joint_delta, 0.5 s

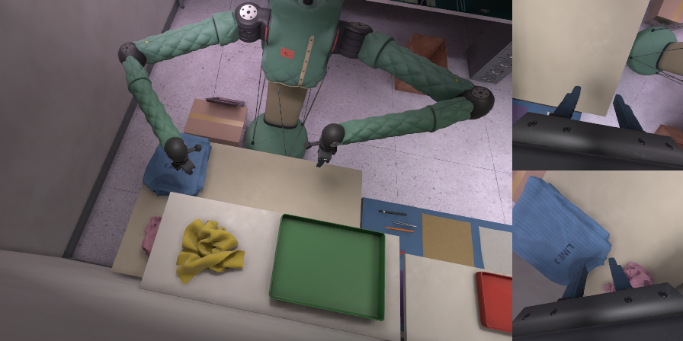R joints 80 64 -84 107 -95 88 -104, 735 -406 251, -1 0 -100, 55 83 0, 40. L joints 111 51 -113 129 -85 77 -14, 592 183 322, 0 0 -100, -100 -2 0, 60. Torso joints 739. Camera 1159 -45 1434, -38 -3 -93, -18 98 4

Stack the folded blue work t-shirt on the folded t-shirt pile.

R468472468455467442321500
